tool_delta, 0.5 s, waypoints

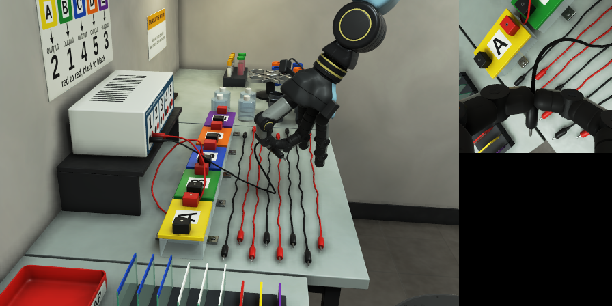R 90 359 869, -52 85 3, 71 41 57, 0, tips 0 -13 156, 30 126 155, 0 8 158, -30 126 156. Base. Camera 550, 1 39 92, 100 -2 0

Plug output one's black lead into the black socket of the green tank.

R572451533530557455500t500515490i500500500m500475481r500500500 B500500500
